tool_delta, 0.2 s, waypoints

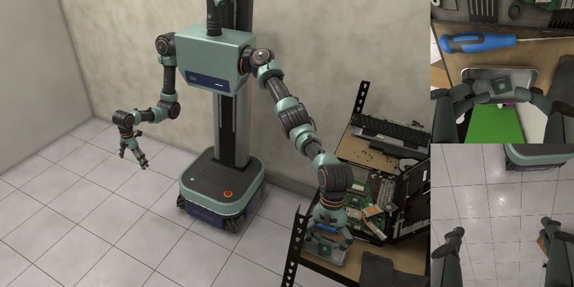R -414 977 1146, 0 100 0, 86 0 -51, 126, tips 0 -75 146, 12 74 147, -12 74 147. L 303 810 554, 2 98 -20, 86 -12 -50, 35, tips 0 27 130, 12 -25 131, -12 -26 131. Camera 1537, -2 61 79, 100 2 0

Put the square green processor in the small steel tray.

R500500500500500500500 L501503478500500500512t500506500i500493500m500494499
